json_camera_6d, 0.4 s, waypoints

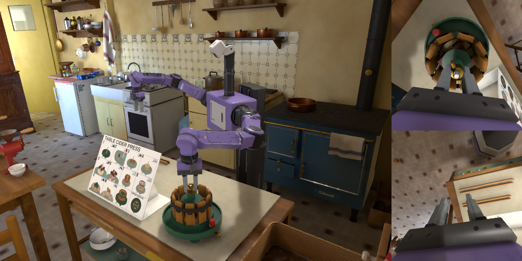R -374 -137 1852, 3 94 35, 76 20 -62, 44. L -20 229 1118, 4 93 35, -100 5 -1, 28. Base. Camera 794, -4 -94 -35
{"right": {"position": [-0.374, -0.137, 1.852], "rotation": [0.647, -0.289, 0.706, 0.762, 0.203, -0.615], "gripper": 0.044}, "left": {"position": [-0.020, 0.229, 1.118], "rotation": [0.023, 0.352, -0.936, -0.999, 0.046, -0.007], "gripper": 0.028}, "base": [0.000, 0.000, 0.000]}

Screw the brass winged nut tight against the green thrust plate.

{"right": {"position": [-0.373, -0.137, 1.852], "rotation": [0.647, -0.289, 0.706, 0.762, 0.203, -0.615], "gripper": 0.044}, "left": {"position": [-0.019, 0.229, 1.118], "rotation": [0.002, 0.352, -0.936, -0.999, 0.039, 0.013], "gripper": 0.068}, "base": [0.000, 0.000, 0.000]}
